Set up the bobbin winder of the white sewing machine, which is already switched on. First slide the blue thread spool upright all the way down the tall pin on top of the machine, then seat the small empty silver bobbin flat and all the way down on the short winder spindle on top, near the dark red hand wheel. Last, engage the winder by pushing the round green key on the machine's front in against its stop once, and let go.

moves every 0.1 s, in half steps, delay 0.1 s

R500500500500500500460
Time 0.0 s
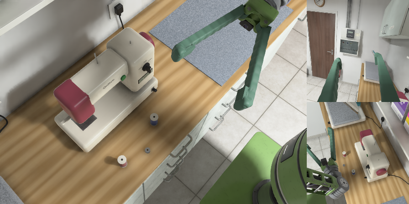C564 R531620320441507420421473555140e617543335

R498512504500500500460
R493532511500502498460
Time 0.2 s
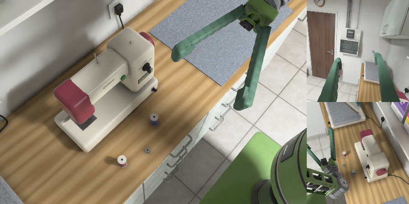C564 R531621320441507420421473555140e617543335

R488554522501508494500
R485572530503514488500
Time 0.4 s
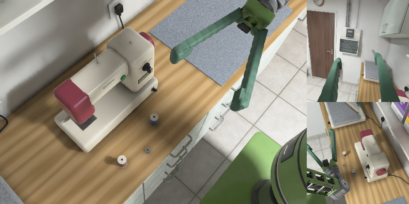C564 R530624321441507420421473556139e615544337

R484582532504520481460
R482584534505524477460
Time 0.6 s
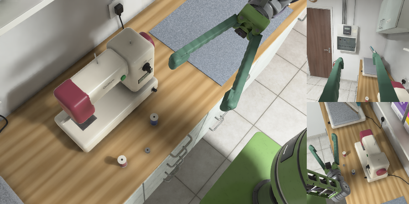C564 R528634325436511424424478561120e613546341

R482584534507526475460
R482586534507528475460
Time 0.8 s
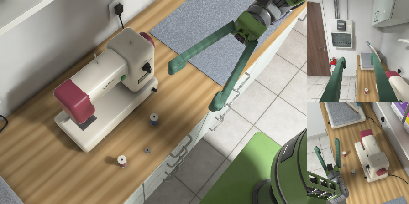C564 R526643329431518430428483567102e613548343

R482586534507528475466
R482586534505526475500
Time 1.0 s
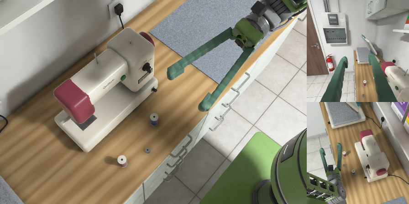C564 R524653333426525438434488574084e612548344

R484586534505526475500
R484584534507528475500
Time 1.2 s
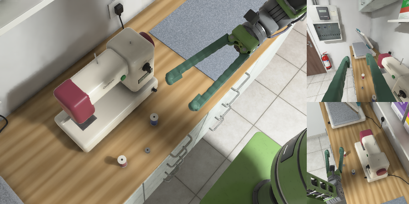C564 R522663337423533446440492580066e611549345

R484584534507528473500
R484586532507526473500
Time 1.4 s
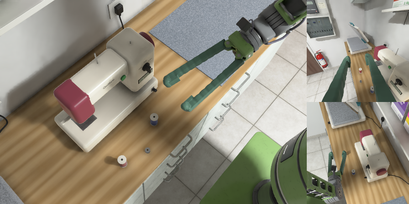C564 R520670340421539452446495584064e609550345

R484586534507526475500
R488586532507528475500
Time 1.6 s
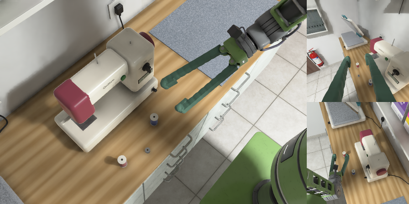C564 R518682344422549463456499590064e607551346

R489586529505528475500
R487586528505526475500
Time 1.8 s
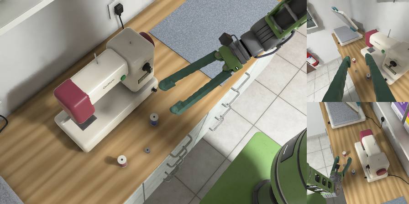C564 R517689347422555469463500593064e603553346

R487588528507526475500
R491588525507528475500
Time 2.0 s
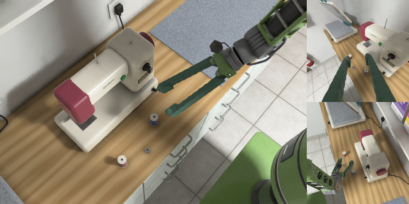C564 R515701351426564479475502597064e598556346

R493590523507526477500
R493594523506524479500
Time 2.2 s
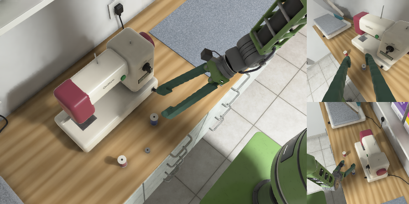C564 R514711353431571488485502599064e593559346

R492592521504518483500
R494584517503510492500
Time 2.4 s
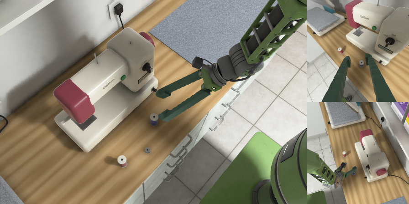C564 R513719355434575493491501600064e586564346

R497572512
R499562510502502500500
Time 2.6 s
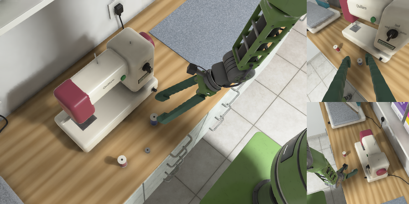C564 R513731357437578496495501600064e580570348

R497546506
R498532504
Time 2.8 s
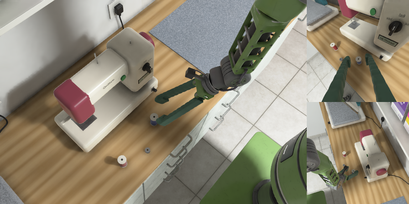C564 R512738358437578497496501600064e576577351

R500518502
R500508502
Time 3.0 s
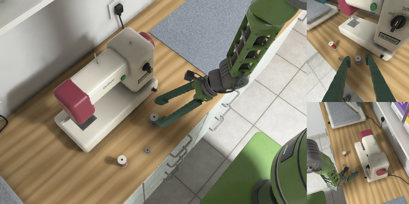C564 R512741359437578497496500600064e574580353

hold
hold
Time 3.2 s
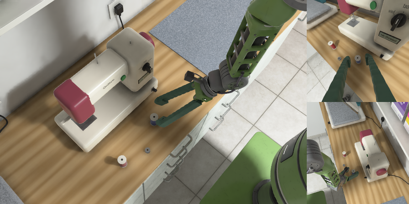C564 R512741359437577497496500600064e574581353

R500502500
R492516499
R482532498
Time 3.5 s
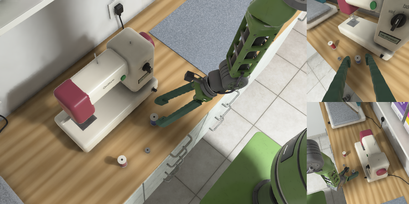C564 R512741359437578497496500600064e574581353

R477542497
R480544498
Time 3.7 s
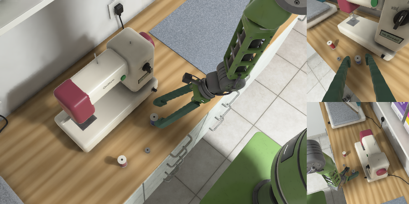C564 R510745359437578497496500600064e572585354

R484538498
R488532499
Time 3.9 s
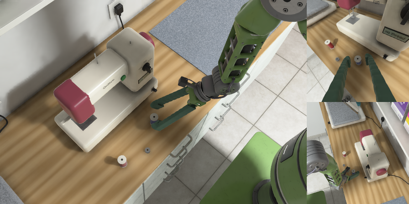C564 R508750358437578497496500600064e569590354

R492524499
R496516498
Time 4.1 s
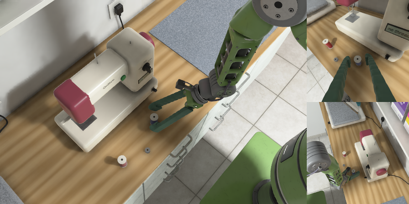C564 R506753358437578497496500600064e567593355

R498508500
hold
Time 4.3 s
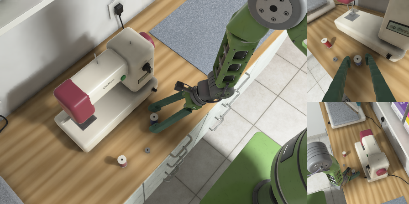C564 R506755358437578497496500600064e566595355

hold
hold
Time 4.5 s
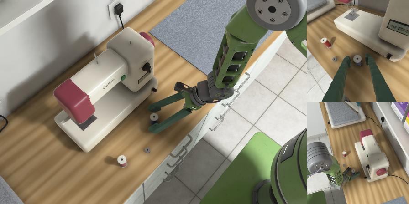C564 R506756358437578497496500600064e566595355

R500500500500500500460
R498500500500500500460
R500500500500500500460
hold
R500500500
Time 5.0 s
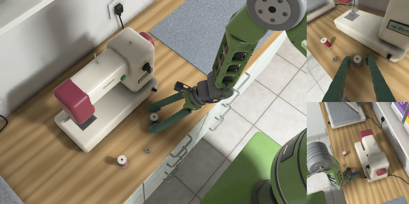C564 R506756358437578497496500600064e566595355

R500500500500500500460
R500500500500500500460
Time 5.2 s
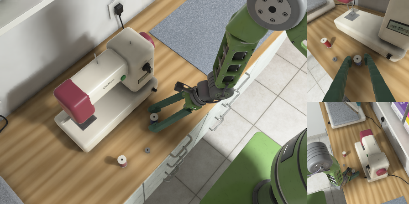C564 R506756358437578497496500600054e566595355

R500500500500500500460
hold
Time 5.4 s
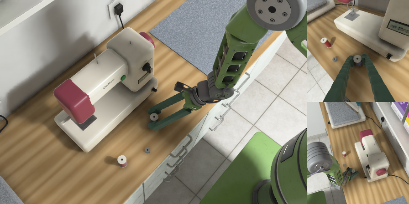C564 R506756358437578497496500600032e566595355

hold
hold
